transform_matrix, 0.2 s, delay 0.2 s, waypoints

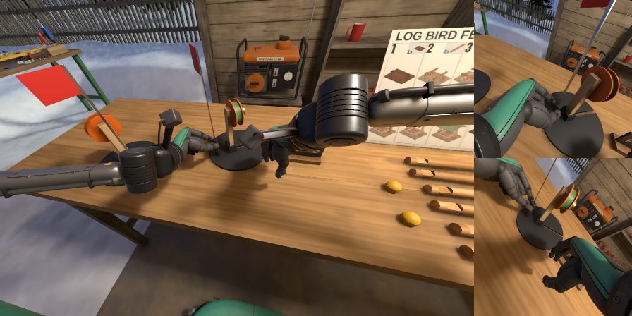R 482 -6 58, -1 -1 -100, 91 42 -1, 40, tips 15 19 125, 23 74 126, 7 74 125, -10 40 66, -21 39 60. L 542 168 56, 53 -60 -59, -77 -63 -5, 1, tips 16 -36 123, 16 -59 125, 6 -45 63, -10 -43 56, -22 -42 51. Base. Head 11 30. Camera 215 18 356, 67 17 -72, 19 -98 -6
right matrix: -0.417 0.909 -0.011 0.482 0.909 0.417 -0.009 -0.006 -0.004 -0.014 -1.000 0.058; gripper: 0.040; thumb: 0.015 0.019 0.125; index: 0.023 0.074 0.126; middle: 0.007 0.074 0.125; ring: -0.010 0.040 0.066; little: -0.021 0.039 0.060
left matrix: 0.344 -0.773 0.532 0.542 -0.488 -0.632 -0.602 0.168 0.802 -0.052 -0.595 0.056; gripper: 0.001; thumb: 0.016 -0.036 0.123; index: 0.016 -0.059 0.125; middle: 0.006 -0.045 0.063; ring: -0.010 -0.043 0.056; little: -0.022 -0.042 0.051
base: 0.000 0.000 0.000
head: 0.198 0.516

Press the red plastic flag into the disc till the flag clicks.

right matrix: -0.412 0.911 -0.021 0.483 0.911 0.412 -0.007 -0.007 0.002 -0.022 -1.000 0.058; gripper: 0.041; index: 0.024 0.073 0.126; middle: 0.007 0.073 0.125; little: -0.022 0.040 0.059
left matrix: 0.346 -0.777 0.525 0.541 -0.486 -0.627 -0.608 0.168 0.802 -0.045 -0.595 0.055; gripper: 0.006; thumb: 0.017 -0.033 0.124; index: 0.016 -0.064 0.125
base: 0.000 0.001 0.000
head: 0.196 0.517
